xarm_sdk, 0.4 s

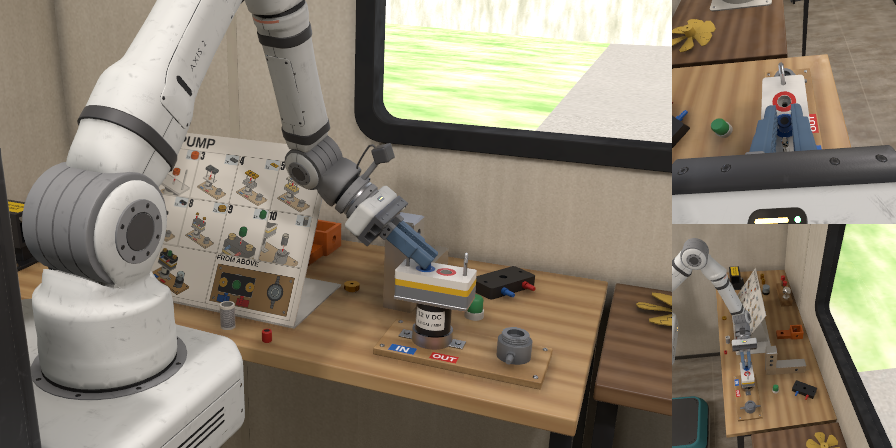R 508 -210 148, 4 -82 -57, -100 -5 0, 14. Base. Camera -508 -542 566, 85 40 -33, 43 -90 1
arm.set_servo_cartesian([508.5, -210.0, 148.0, -179.7, -55.4, -87.7])
arm.set_gripper_position(112)
base.move(0.0, 0.0, 0.0)

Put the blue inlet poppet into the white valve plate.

arm.set_servo_cartesian([508.8, -210.0, 145.0, -179.6, -55.4, -87.7])
arm.set_gripper_position(51)
base.move(-0.2, 0.0, 0.0)
